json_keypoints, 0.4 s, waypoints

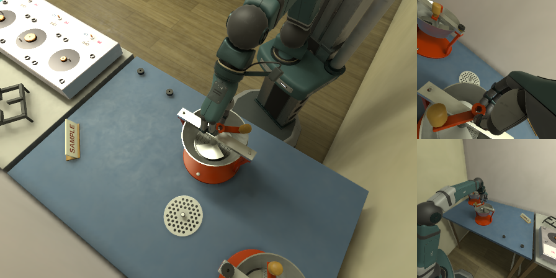R 605 222 225, -9 2 -100, 96 28 -8, 16, tips 16 31 124, 21 64 125, 4 59 124. Camera 798 433 741, -26 -34 -90, -83 56 3
{"arm": {"points": [616.8, 219.5, 344.0, 588.4, 217.3, 226.1, 622.4, 227.2, 223.1], "thumb": [15.6, 31.0, 123.8], "index": [21.1, 64.2, 125.0], "middle": [4.4, 58.9, 124.4]}}

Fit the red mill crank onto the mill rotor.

{"arm": {"points": [616.0, 215.8, 338.9, 594.8, 218.2, 220.3, 615.0, 223.6, 218.7], "thumb": [17.0, 50.4, 117.0], "index": [20.3, 51.1, 121.0], "middle": [4.4, 52.9, 121.6]}}
